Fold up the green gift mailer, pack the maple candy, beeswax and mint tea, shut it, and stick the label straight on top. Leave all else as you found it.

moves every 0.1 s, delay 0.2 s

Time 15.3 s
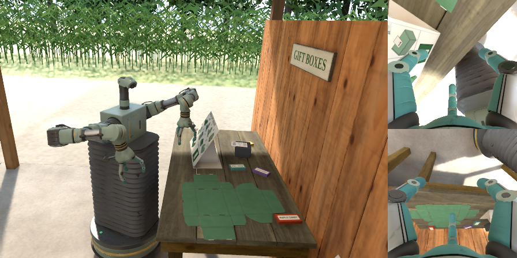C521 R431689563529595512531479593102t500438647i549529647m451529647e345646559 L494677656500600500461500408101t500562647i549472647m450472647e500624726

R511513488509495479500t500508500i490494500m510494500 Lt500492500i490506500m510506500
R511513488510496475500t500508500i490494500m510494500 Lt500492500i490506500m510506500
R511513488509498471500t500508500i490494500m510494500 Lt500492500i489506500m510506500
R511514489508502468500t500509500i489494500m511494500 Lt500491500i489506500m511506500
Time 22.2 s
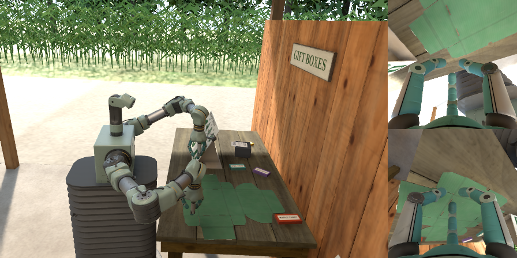C521 R511705521497597523491477597029t500477647i519511646m481511646e471653451 L515677603500600500516500401029t500523646i520489647m481488646e482624666

hold
hold
hold
hold
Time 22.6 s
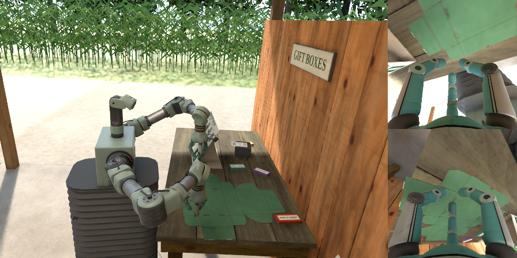C521 R512705520497597523490477597029t500477647i519511646m481511646e472653450 L515677602500600500517500401029t500523646i520489647m481488646e482624665

hold
L497499502499480500500
L493500506497461500500
L491501509496444501500
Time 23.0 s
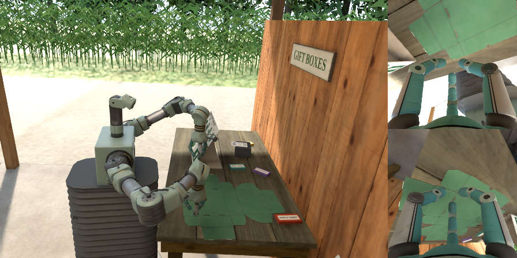C521 R512705519497597523490477597029t500477647i519511646m481511646e472653450 L515677602500600500517500402029t500523646i520489647m481488646e483624664

L490502510495438502500
L491503509495436502500
L491504508495436503500
L491505508495436504500
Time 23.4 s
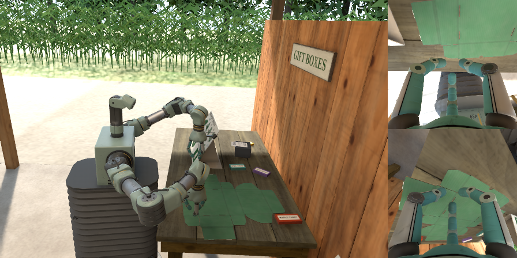C521 R512705520497597523490477597029t500477647i519511646m481511646e472653450 L513677604500600496567497426029t500523646i520489647m481488646e482628670

L490506508495436505500
L490508509495435506500e502525515
L490509508495435507500
L491511508495435508500
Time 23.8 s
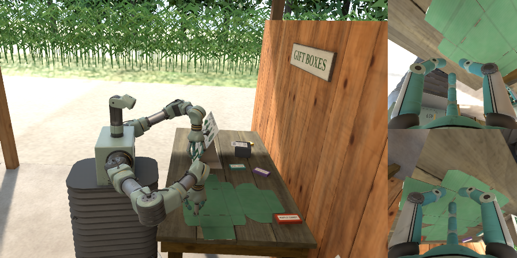C521 R512705520497597523490477597029t500477647i519511646m481511646e472653450 L511679606501600490599498487029t500523646i520489647m481488646e482634676

L491512508495436509500
L491515508495436510500
L491518508495436510500
L491524508495436511500
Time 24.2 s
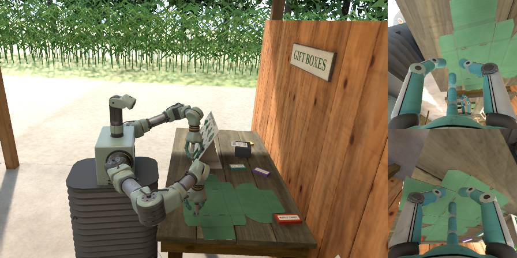C521 R512705520497597523490477597029t500477647i519511646m481511646e472653450 L508683608501599485584507554029t500523646i520489647m481488646e482643681

L491530508495438511500
L491545508495443511500
L492555507496450510500
L494547505497466507500
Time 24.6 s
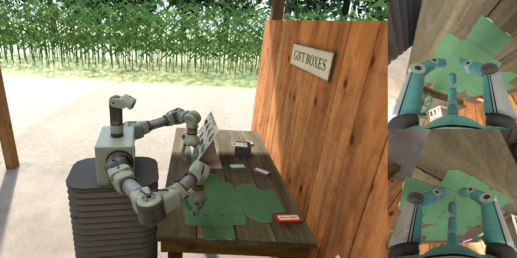C521 R512705520497597523490477597029t500477647i519511646m481511646e472653450 L505691610502598481530518594029t500523646i520489647m481488646e481655685

L496528503498481504500
hold
hold
hold
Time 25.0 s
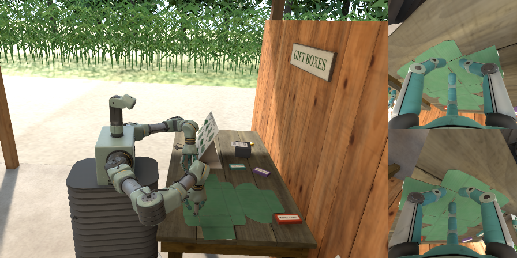C521 R512705520497597523490477597029t500477647i519511646m481511646e472653450 L504705611502597478492522597029t500523646i520489647m481488646e479666688

hold
R499518500 L499519499
R500537498 L499537497500499500500
R499545498 L498546496
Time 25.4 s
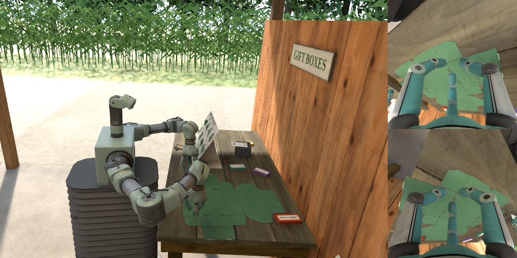C521 R512706520497597523490477597029t500477647i519511646m481511646e472653450 L504706611502597477491523597029t500523646i520489647m481488646e479667688

R499540499 L499540495
R499529502500501499500 L499530496
R498522504 L498522497
R498514506 L499514495
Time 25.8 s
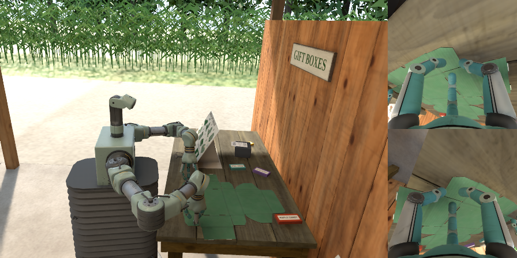C521 R513719519497597523490477597029t500477647i519511646m481511646e472659449 L504719610502597478490522597029t500523646i520489647m481488646e479676687

R498507508 L499507493
R498502510 L500502491
R498501511 L500501491
R499501512t500498500 L500500491t500501501
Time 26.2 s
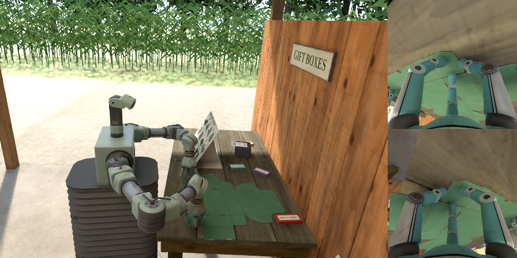C521 R512722520498597522491477597029t500478646i519511646m481511646e473660450 L504723608502597478491523597029t500522646i520489647m481488646e479678686

R499500512t500498501 L500500490
R498498510 L500498492
R498495507 L500495494t500497500
R498492506502499501500t500504499 L500492496
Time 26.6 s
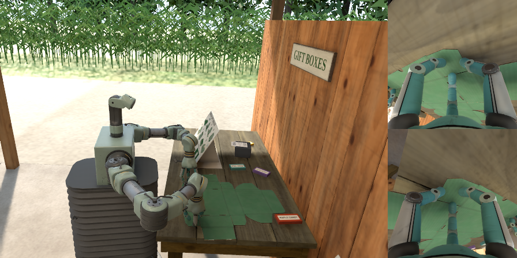C521 R512722523499598522491478597032t500473647i519511646m481511646e476659452 L504722605502598479490522597032t500527648i520489647m481488646e481677683

R498487505t500506499 L499487496498500500500t500493498
R498481507503500500500t500508498 L499481495497500499500t500491497
R498477508503500500500t500510497 L498477493t500489497
R497475511504500500500t500512496 L498476490496501499500t500488496
